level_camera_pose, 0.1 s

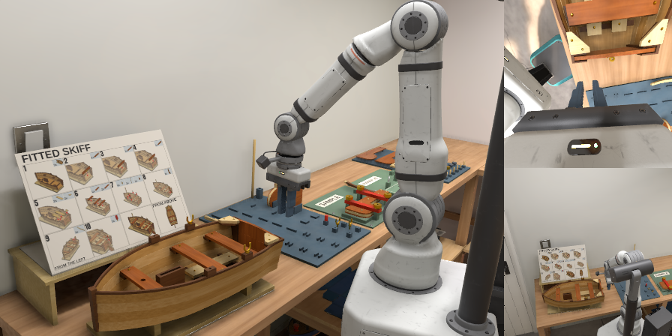R 105 494 1193, -1 100 -1, -69 0 73, 17. Camera 698, 1 30 95, 100 -4 0
R526623548499600499431500573017

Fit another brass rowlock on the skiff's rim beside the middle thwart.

R533626560500600500432500573017
